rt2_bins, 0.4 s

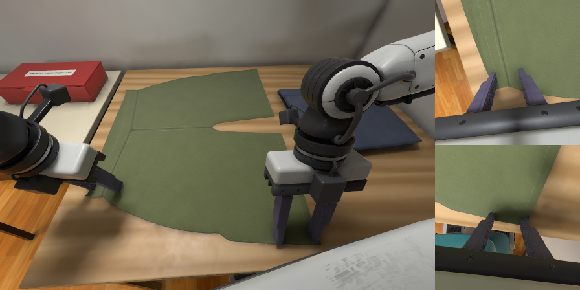R 196 -184 798, -35 7 -93, -21 -98 0, 56. L 397 161 797, 23 -8 -97, -35 -94 -1, 46. Base. Head -16 50. Camera 143 -21 1160, 62 -18 -76, -27 -96 0

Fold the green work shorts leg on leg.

0 129 132 128 128 128 128 164 126 124 128 128 128 128 192 128 128 128 128 128
